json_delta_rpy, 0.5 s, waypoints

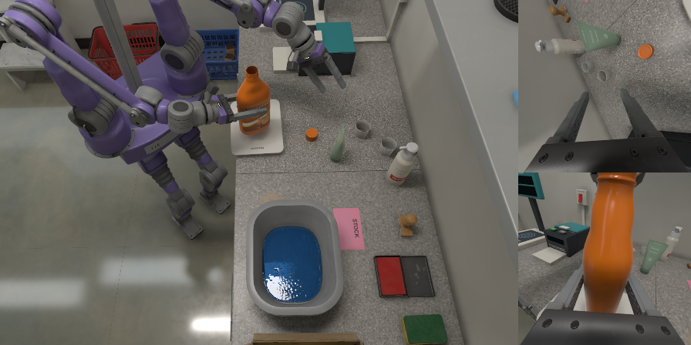R 312 175 157, 34 90 -26, 94 -35 1, 60. L 444 354 183, 58 21 -79, -74 -27 -62, 60. Camera 852 -329 1047, -36 33 -87, 71 70 -3

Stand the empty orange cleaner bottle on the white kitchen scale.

{"right": {"position": {"x": -3.2, "y": 3.7, "z": -20.4}, "rotation": {"roll": 0.4, "pitch": 0.1, "yaw": 0.6}, "grip": 0.67}, "left": {"position": {"x": -0.1, "y": 0.0, "z": 0.0}}}
